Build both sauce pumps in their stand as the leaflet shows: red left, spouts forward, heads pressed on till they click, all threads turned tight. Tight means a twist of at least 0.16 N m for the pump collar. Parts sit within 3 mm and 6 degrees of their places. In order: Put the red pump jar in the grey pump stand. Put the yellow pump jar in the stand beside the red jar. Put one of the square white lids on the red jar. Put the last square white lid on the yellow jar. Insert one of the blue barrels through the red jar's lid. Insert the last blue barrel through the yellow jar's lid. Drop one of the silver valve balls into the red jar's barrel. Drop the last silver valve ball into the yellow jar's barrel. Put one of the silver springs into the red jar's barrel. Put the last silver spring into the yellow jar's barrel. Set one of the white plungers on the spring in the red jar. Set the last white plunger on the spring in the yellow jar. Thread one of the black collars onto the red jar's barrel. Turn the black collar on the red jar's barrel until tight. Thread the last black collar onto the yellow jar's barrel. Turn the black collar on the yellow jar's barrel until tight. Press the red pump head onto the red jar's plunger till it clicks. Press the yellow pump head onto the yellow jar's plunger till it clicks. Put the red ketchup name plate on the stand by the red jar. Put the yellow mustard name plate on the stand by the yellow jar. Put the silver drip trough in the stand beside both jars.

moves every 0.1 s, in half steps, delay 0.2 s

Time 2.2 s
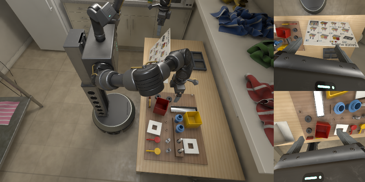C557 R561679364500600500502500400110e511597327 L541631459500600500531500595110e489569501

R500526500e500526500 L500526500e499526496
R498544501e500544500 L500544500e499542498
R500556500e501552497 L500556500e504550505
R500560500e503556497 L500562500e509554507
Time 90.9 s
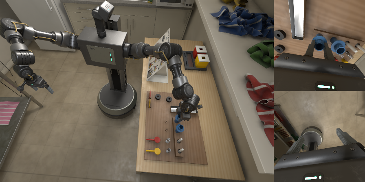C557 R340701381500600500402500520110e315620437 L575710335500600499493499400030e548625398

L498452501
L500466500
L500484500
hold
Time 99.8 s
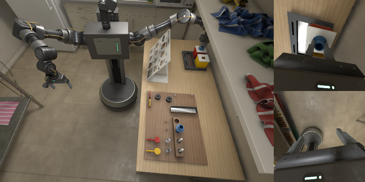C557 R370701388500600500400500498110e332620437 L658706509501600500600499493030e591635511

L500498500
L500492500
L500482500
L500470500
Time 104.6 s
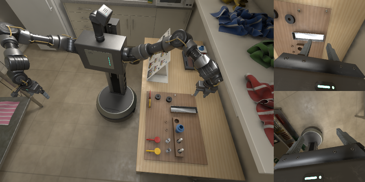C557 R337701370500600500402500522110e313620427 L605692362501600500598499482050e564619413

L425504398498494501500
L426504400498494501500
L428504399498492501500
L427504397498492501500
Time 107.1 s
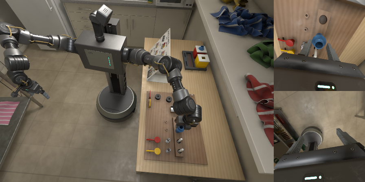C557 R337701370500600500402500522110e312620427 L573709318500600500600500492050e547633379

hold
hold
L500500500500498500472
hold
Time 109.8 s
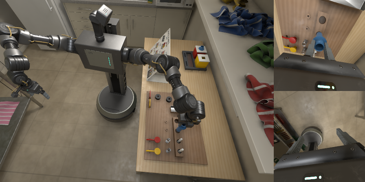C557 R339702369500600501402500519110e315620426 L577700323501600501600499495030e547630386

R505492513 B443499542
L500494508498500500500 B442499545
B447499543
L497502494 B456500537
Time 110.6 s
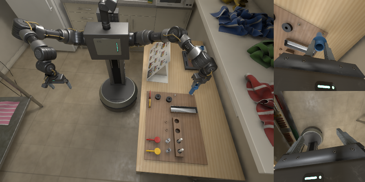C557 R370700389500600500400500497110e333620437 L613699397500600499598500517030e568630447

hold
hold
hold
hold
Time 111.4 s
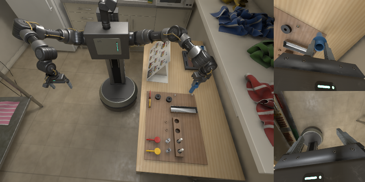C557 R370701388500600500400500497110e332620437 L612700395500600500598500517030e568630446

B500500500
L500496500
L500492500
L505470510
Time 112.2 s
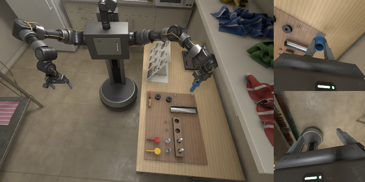C557 R370701388500600500400500497110e333620437 L613695397500600500598500517030e566628447

L554478605500508500500
L554480603502508500500
L554480603502508500500
L552480601502508500500
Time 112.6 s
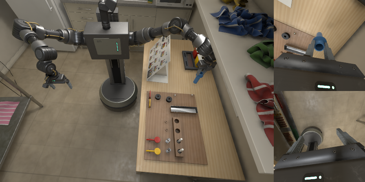C557 R370701388500600500400500497110e333620437 L623687417500600499599500511030e572620462

L552480603500508500500
L552480603500508498500
L554480603500508498500
L552480601502508500500
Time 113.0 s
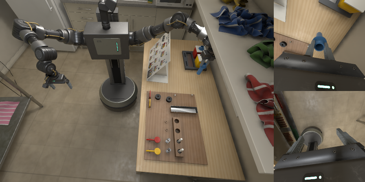C557 R370701388500600500400500497110e333620437 L632684434500600499600500507030e574618470

L552480601502508500500
L554480603502510500500
L554480603500508498500
L550482599500508498500
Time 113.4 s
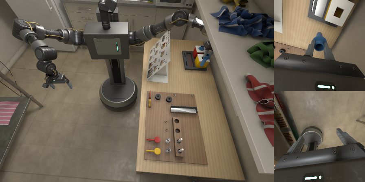C557 R370701388500600500400500497110e333620437 L642680454500600499600500501030e577618477

L545486589500508498500
L536502570502506500500
L527524548502504500500
L513534523
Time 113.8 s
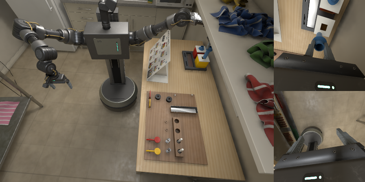C557 R370701388500600500400500497110e333620437 L653676475500600499600500494030e582622484

L505532510
L500520502
L498514500
hold
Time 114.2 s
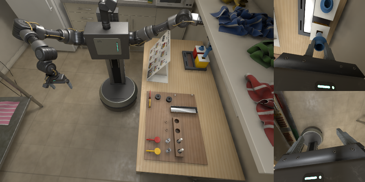C557 R370701388500600500400500497110e333620437 L656682479500600500600500493030e584624486

L500504498
L500502500
hold
hold
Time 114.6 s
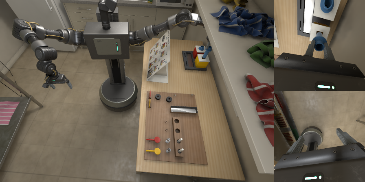C557 R370701388500600500400500497110e333620437 L656684479500600500600500493030e585624487

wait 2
L500504500
L498506502
L498510502
L498508500
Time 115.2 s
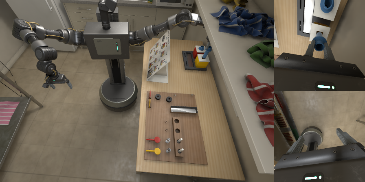C557 R370701388500600500400500497110e333620437 L656684479500600500600500493030e585624487

L500508500
L500506500
hold
hold
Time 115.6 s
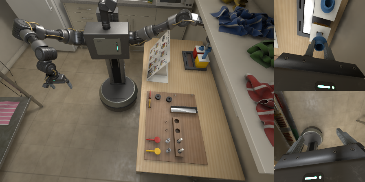C557 R370701388500600500400500497110e333620437 L655686479500600500600500493030e585625488

hold
hold
L500514500
L500530500
L500550500
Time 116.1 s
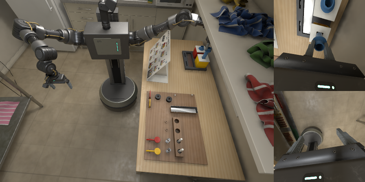C557 R370701388500600500400500497110e333620437 L655687479500600500600500493030e585625488

L500558500
L500562500
L500558500
L498548498
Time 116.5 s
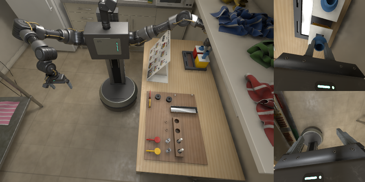C557 R370701388500600500400500497110e333620437 L656698479500600500600500493030e588628493

L498534500
L498522500
L500516500
hold
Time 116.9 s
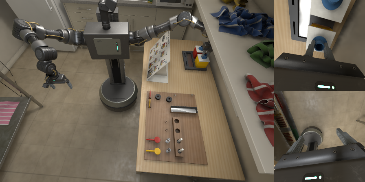C557 R370701388500600500400500497110e333620437 L655705479500600500600500493030e589630495

hold
hold
L500500500500500500512
hold
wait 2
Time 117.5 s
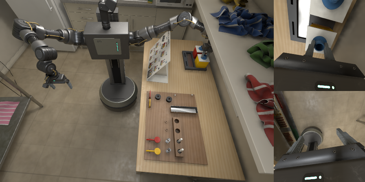C557 R370701388500600500400500497110e333620437 L655707479500600500600500493030e590631496

L498496502
L498478502
L496458498500500500492
L485442483
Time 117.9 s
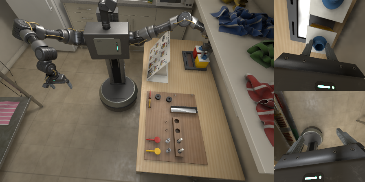C557 R370701388500600500400500497110e333620437 L656707479500600500600500493042e590631496

L470444462
L448468437
L431500420
L422520410
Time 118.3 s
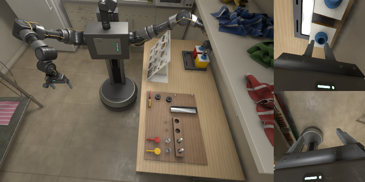C557 R370701388500600500400500497110e333620437 L653697476500600500600500493034e587626493

L422524407
L422524409
L420526407
L418526407
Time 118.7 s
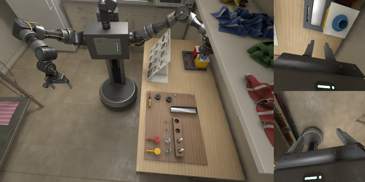C557 R370701388500600500400500497110e333620437 L639699460500600500600500493034e584622494

L420524407
L422524409
L422526407e493502450
L422526407e489502445
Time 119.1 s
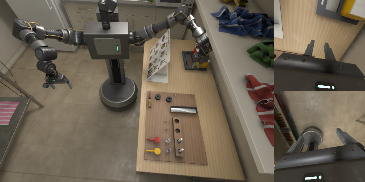C557 R370701388500600500400500497110e333620437 L622705439501600500600499493034e583622488

L420526407
L420524407
L420524407
L422524407
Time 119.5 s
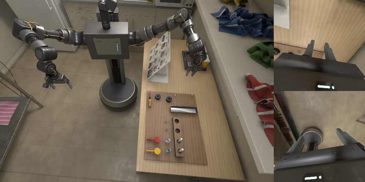C557 R370701388500600500400500497110e333620437 L607710421501600500600499493034e581623476

L422526407
L427524412
L433524420
L450534439
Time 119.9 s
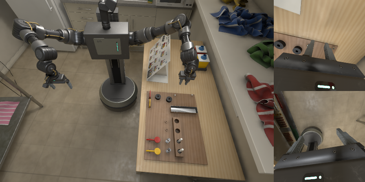C557 R370701388500600500400500497110e333620437 L593714406501600500600499493034e576624465

L468546460
L485546481
L496538494
L500524500
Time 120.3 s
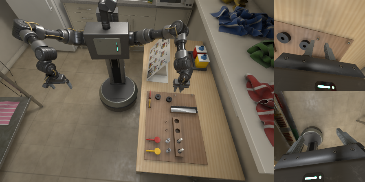C557 R370701388500600500400500497110e333620437 L582722393500600500600500493034e572629452

L500514502
hold
hold
hold
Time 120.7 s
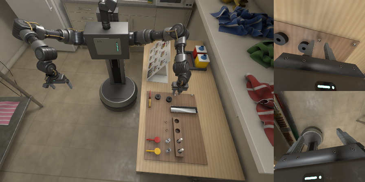C557 R370701388500600500400500497110e333620437 L582726392500600500600500493034e573631451

L500512502
L500524504
L500532504
L500528502
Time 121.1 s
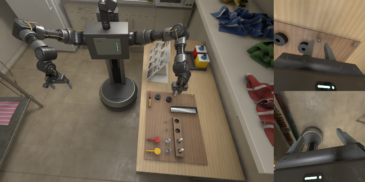C557 R370701388500600500400500497110e333620437 L582727393500600500600500493034e573631451

L500520500
L498512500
hold
hold
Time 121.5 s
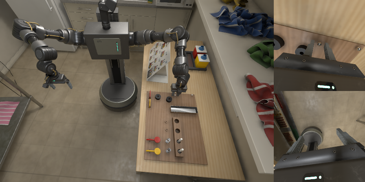C557 R370701388500600500400500497110e333620437 L582732393500600500600500493034e574634450

hold
L502500500500500500477
hold
hold
hold
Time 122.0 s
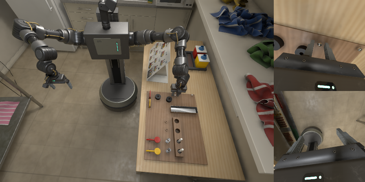C557 R370701388500600500400500497110e333620437 L582733393500600500600500493028e574634450

hold
hold
L498500500500500500495
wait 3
L500496502
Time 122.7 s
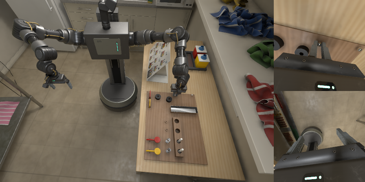C557 R370701388500600500400500497110e333620437 L582733393500600500600500493015e574635450

L502490502
L507466510
L515446523
L531442550
L549452577
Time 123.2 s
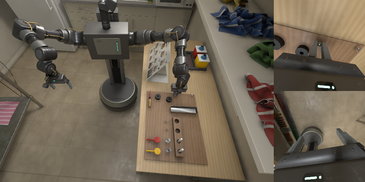C557 R370701388500600500400500497110e333620437 L583731393500600500600500493015e574633451

L560464595
L564470598
L564474596e527488589
L564474596e523488587
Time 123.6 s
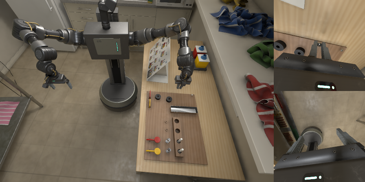C557 R370701388500600500400500497110e333620437 L591721406500600499600500493015e580628465

L562472596e519492583
L562472598e515492583
L564474598
L566472598
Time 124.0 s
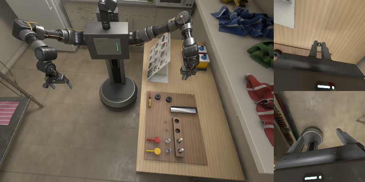C557 R370701388500600500400500497110e333620437 L603716424500600499600500493015e585626483

L564472598
L564472598
L564472598
L564470598
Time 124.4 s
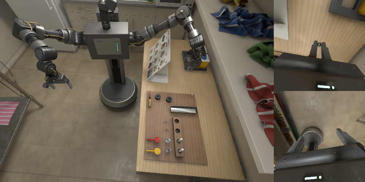C557 R370701388500600500400500497110e333620437 L616710446500600499600500493015e586625501

L564470598
L564472596
L564472598
L564472596
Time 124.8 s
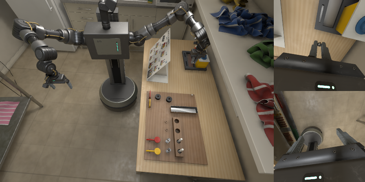C557 R370701388500600500400500497110e333620437 L629705464500600499600500493015e584623510

L564472596
L564472596
L564472598
L564472596
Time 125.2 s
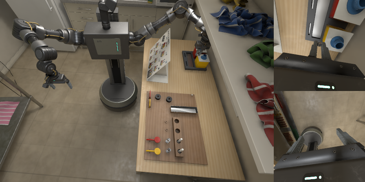C557 R370701388500600500400500497110e332620437 L639700481500600499600500493015e584622512

L560474591
L555480583
L544500565
L529522544
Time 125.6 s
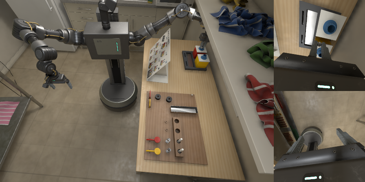C557 R370701388500600500400500497110e332620437 L651695499500600499600500493015e585624508

L515534523
L505532510
L500522502
L498512498
